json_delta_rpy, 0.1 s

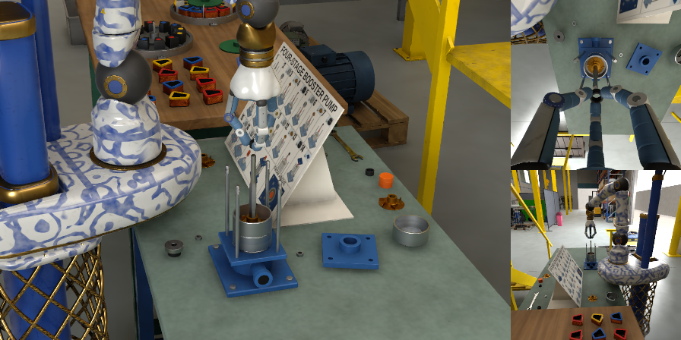R 195 -288 285, 0 0 -100, 71 -70 0, 15, tips 0 -14 146, 14 9 146, -14 8 147. Base. Camera -505 -1480 958, 45 76 -47, 87 -50 2

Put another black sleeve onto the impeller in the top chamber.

{"arm": {"position": {"x": -0.5, "y": 0.1, "z": -2.1}, "grip": 0.00}}
